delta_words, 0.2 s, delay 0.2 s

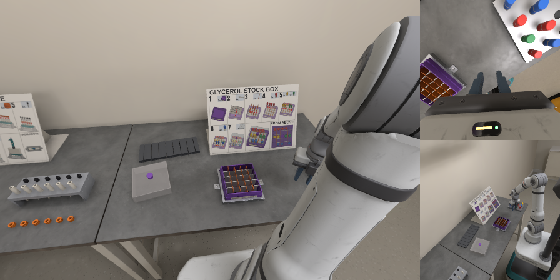R 330 540 377, -1 100 0, 90 1 -44, 29. Base. Camera 1439, 0 68 73, 100 0 0

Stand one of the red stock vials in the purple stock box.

R right 85 down 2 near 21 cw 16 tipright 1
